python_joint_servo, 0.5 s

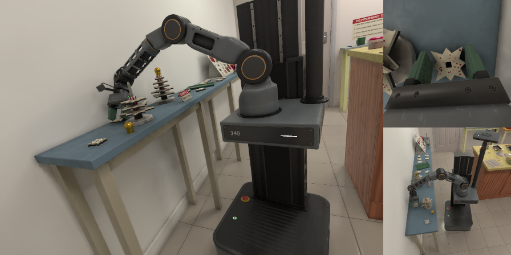R joints 76 49 70 -139 -69 -110, 307 -525 888, 59 17 -79, 28 -96 1, 58. Torso joints 424. Base. Camera 752 226 1042, -74 -60 -32, -57 80 -20
arm.servo_j([1.329, 0.855, 1.213, -2.432, -1.204, -1.928])
arm.gripper.move(0.058)
torso.move(0.424)
base.move(0.000, 0.000, 0.000)

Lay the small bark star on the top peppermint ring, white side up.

arm.servo_j([1.309, 0.591, 1.358, -2.503, -1.049, -1.615])
arm.gripper.move(0.057)
